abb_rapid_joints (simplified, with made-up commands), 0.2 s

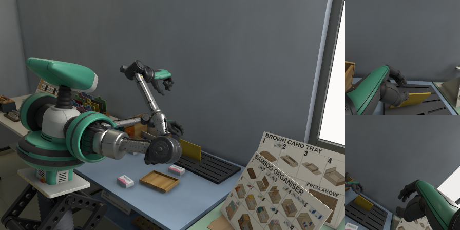R joints 89 74 -16 134 76 -98 46, 400 -268 1255, 50 0 -87, 87 1 50, 18, tips 15 30 124, 24 63 125, 7 63 125, -10 41 66, -21 39 59. L joints 65 5 -42 49 78 -32 27, 723 -86 900, 2 -90 -44, -100 -1 -3, 18, tips 15 -31 125, 23 -63 125, 6 -64 126, -10 -40 66, -22 -39 60. Torso joints 205. Base. Camera -564 -1164 1605, 71 62 -33, 67 -75 1
T_ROB_R: MoveAbsJ [88.6,73.5,-15.8,133.5,75.9,-98.4,46.1], v10, fine, tool0;
T_ROB_R: g_MoveTo 18.2;
T_ROB_R: Set_thumb [15.0,30.2,124.3];
T_ROB_R: Set_index [23.5,63.5,125.0];
T_ROB_R: Set_middle [6.7,63.3,125.4];
T_ROB_R: Set_ring [-9.8,40.5,65.7];
T_ROB_R: Set_little [-21.4,38.7,59.3];
T_ROB_L: MoveAbsJ [65.3,5.0,-41.9,49.2,78.1,-32.2,26.8], v10, fine, tool0;
T_ROB_L: g_MoveTo 17.9;
T_ROB_L: Set_thumb [15.0,-30.5,124.7];
T_ROB_L: Set_index [23.5,-63.2,125.2];
T_ROB_L: Set_middle [6.3,-63.6,125.6];
T_ROB_L: Set_ring [-10.0,-40.2,66.2];
T_ROB_L: Set_little [-21.5,-39.1,59.9];
Set_torso [205.0];
Set_base [0.0,0.0,0.0];

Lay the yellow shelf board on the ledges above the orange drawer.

T_ROB_R: g_MoveTo 18.4;
T_ROB_R: Set_thumb [15.3,30.9,124.4];
T_ROB_R: Set_middle [6.7,62.7,125.4];
T_ROB_R: Set_ring [-9.8,40.6,65.5];
T_ROB_R: Set_little [-21.2,38.6,59.3];
T_ROB_L: MoveAbsJ [64.9,2.6,-40.2,45.5,80.9,-30.8,22.5], v80, fine, tool0;
T_ROB_L: g_MoveTo 17.8;
T_ROB_L: Set_thumb [15.1,-30.5,124.7];
T_ROB_L: Set_index [23.5,-63.4,125.2];
T_ROB_L: Set_middle [6.6,-64.0,124.9];
T_ROB_L: Set_ring [-10.0,-39.9,66.7];
T_ROB_L: Set_little [-21.2,-39.8,59.5];
Set_base [0.1,0.2,0.0];
